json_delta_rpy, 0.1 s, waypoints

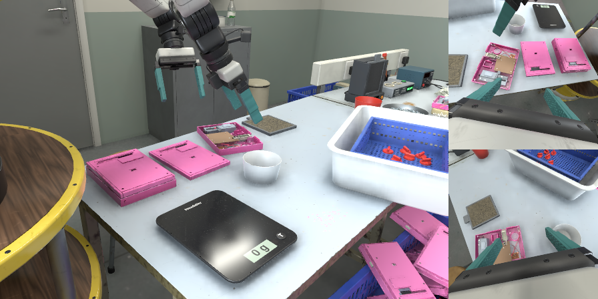R 728 17 129, 48 -14 -87, -27 -96 0, 110. L 684 248 121, -16 -55 -82, -96 27 0, 108. Camera 136 -617 410, 58 70 -41, 78 -63 3

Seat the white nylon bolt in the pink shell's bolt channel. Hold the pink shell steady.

{"right": {"position": {"x": -0.1, "y": 0.0, "z": -0.2}, "rotation": {"roll": 0.4, "pitch": 0.7, "yaw": -0.1}}, "left": {"position": {"x": 0.4, "y": -0.6, "z": 0.7}, "rotation": {"roll": -0.1, "pitch": -0.1, "yaw": -0.2}, "grip": 1.00}}
